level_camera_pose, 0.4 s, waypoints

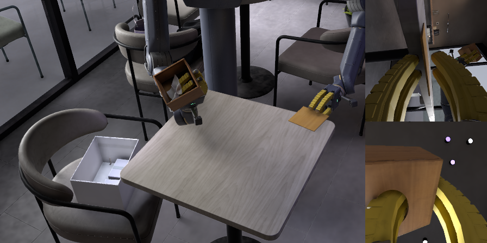R -40 782 1219, 20 -89 -40, 91 2 41, 2. L 388 1095 1376, -68 0 -73, 0 -100 0, 19. Camera 1096, -6 62 78, 99 10 0
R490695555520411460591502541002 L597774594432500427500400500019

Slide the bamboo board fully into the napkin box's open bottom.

R490695555521411460591502541000 L597774594432500427500400500000
